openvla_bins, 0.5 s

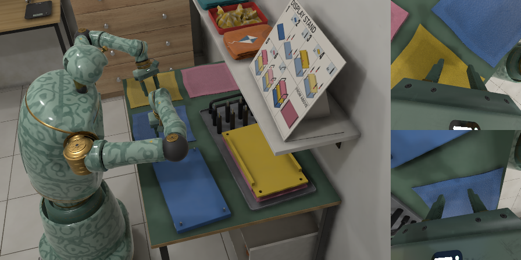R -126 12 1747, 3 61 79, -98 19 -10, 55. L -202 -183 1968, 27 89 37, -78 42 -46, 56. Base. Camera 1237, -7 -74 -67

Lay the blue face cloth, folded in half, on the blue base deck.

128 128 128 128 128 128 127 143 159 97 126 155 153 129 128 128 128
